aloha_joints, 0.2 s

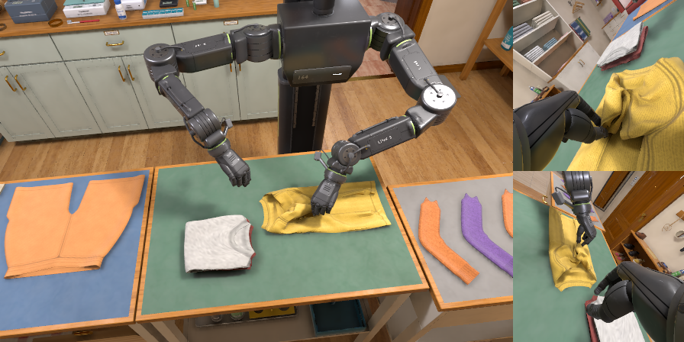R joints 97 81 -102 113 99 -48 -18, 469 -306 927, 0 0 -100, 71 71 0, 10, tips 12 24 105, 13 55 105, 6 36 63, -8 34 56, -18 33 50. L joints 77 17 -99 92 40 -45 57, 539 -88 829, 11 -9 -99, -76 63 -14, 0, tips 11 -32 105, 14 -43 106, 6 -38 53, -9 -36 47, -18 -35 43. Torso joints 671. Base. Camera 1080 -286 1695, -64 3 -77, 9 99 -4
[1.349, 0.291, -1.735, 1.603, 0.691, -0.794, 0.992, 0.00, 0.011, -0.032, 0.105, 0.014, -0.043, 0.106, 0.006, -0.038, 0.053, -0.009, -0.036, 0.047, -0.018, -0.035, 0.043, 1.689, 1.420, -1.786, 1.972, 1.737, -0.845, -0.317, 0.12, 0.012, 0.024, 0.105, 0.013, 0.055, 0.105, 0.006, 0.036, 0.063, -0.008, 0.034, 0.056, -0.018, 0.033, 0.050, 0.671, 0.000, 0.000, 0.000]

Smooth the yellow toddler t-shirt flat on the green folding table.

[1.345, 0.293, -1.735, 1.605, 0.685, -0.793, 0.995, 0.00, 0.013, -0.040, 0.101, 0.015, -0.038, 0.102, 0.006, -0.036, 0.057, -0.009, -0.035, 0.049, -0.018, -0.034, 0.045, 1.688, 1.420, -1.786, 1.971, 1.736, -0.845, -0.317, 0.12, 0.012, 0.024, 0.105, 0.013, 0.055, 0.105, 0.006, 0.037, 0.062, -0.008, 0.034, 0.055, -0.018, 0.033, 0.050, 0.671, 0.000, 0.000, 0.000]
